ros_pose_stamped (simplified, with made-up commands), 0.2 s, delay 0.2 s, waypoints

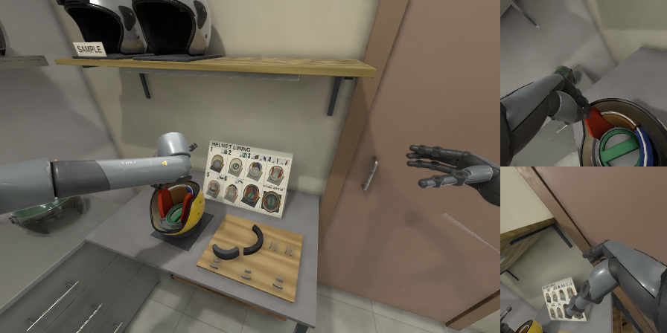R 476 -395 383, 46 86 -23, 89 -45 10, 96, tips 17 -13 122, 29 106 123, 6 107 125, -18 107 121. L 659 305 193, 5 10 -99, -39 -92 -11, 0, tips 17 -40 124, 24 -53 125, 6 -53 125, -13 -40 67. Base. Camera 138 -3 613, 83 -2 -55, -2 -100 0
right_pose: {position: {x: 0.4757, y: -0.3946, z: 0.3828}, orientation: {x: -0.652, y: -0.438, z: -0.547, w: 0.289}}
right_gripper: {position: 0.0960}
right_thumb: {thumb_x: 0.0168, thumb_y: -0.0127, thumb_z: 0.1219}
right_index: {index_x: 0.0291, index_y: 0.1060, index_z: 0.1235}
right_middle: {middle_x: 0.0056, middle_y: 0.1070, middle_z: 0.1246}
right_ring: {ring_x: -0.0180, ring_y: 0.1068, ring_z: 0.1211}
left_pose: {position: {x: 0.6587, y: 0.3049, z: 0.1934}, orientation: {x: -0.979, y: 0.198, z: -0.013, w: 0.054}}
left_gripper: {position: 0.0000}
left_thumb: {thumb_x: 0.0170, thumb_y: -0.0404, thumb_z: 0.1242}
left_index: {index_x: 0.0240, index_y: -0.0532, index_z: 0.1255}
left_middle: {middle_x: 0.0056, middle_y: -0.0534, middle_z: 0.1248}
left_ring: {ring_x: -0.0131, ring_y: -0.0401, ring_z: 0.0668}
base: {forward: 0.0000, left: 0.0000, turn_left: 0.000}

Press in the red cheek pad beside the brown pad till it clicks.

right_pose: {position: {x: 0.4764, y: -0.3943, z: 0.3828}, orientation: {x: -0.652, y: -0.438, z: -0.547, w: 0.289}}
left_pose: {position: {x: 0.6567, y: 0.3070, z: 0.1734}, orientation: {x: -0.979, y: 0.198, z: -0.009, w: 0.053}}
left_thumb: {thumb_x: 0.0171, thumb_y: -0.0474, thumb_z: 0.1221}
left_index: {index_x: 0.0241, index_y: -0.0499, index_z: 0.1235}
left_middle: {middle_x: 0.0056, middle_y: -0.0520, middle_z: 0.1236}
left_ring: {ring_x: -0.0131, ring_y: -0.0401, ring_z: 0.0648}
base: {forward: -0.0001, left: 0.0000, turn_left: 0.000}
